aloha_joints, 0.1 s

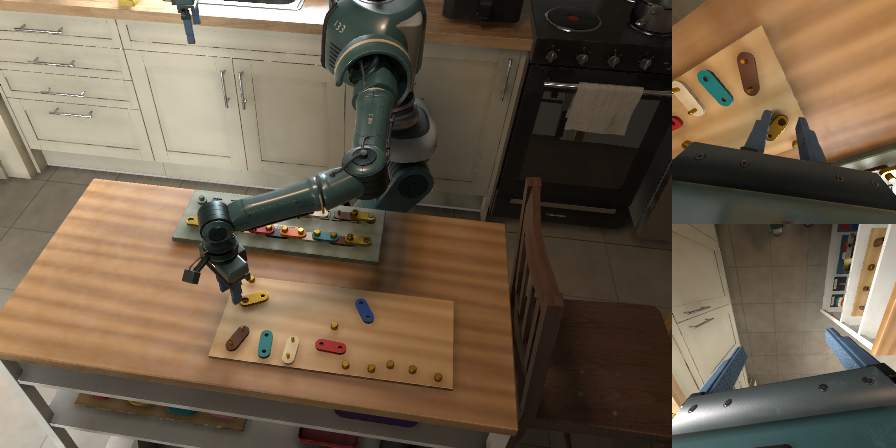R joints 112 33 -99 79 -73 97 -135, 525 -185 269, 0 0 -100, 0 100 0, 110. L joints 55 84 -62 72 -91 84 27, 379 621 76, -1 0 -100, 64 -77 -1, 35. Torso joints 384. Base. Camera 192 1400 1043, -3 -71 -71, -100 5 0
[0.964, 1.471, -1.073, 1.262, -1.594, 1.460, 0.469, 0.32, 1.949, 0.580, -1.725, 1.377, -1.272, 1.687, -2.352, 1.00, 0.384, 0.000, 0.000, 0.000]

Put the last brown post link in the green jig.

[0.960, 1.427, -1.063, 1.047, -1.600, 1.442, 0.442, 0.32, 1.949, 0.581, -1.725, 1.377, -1.272, 1.687, -2.353, 1.00, 0.384, 0.000, 0.000, 0.000]
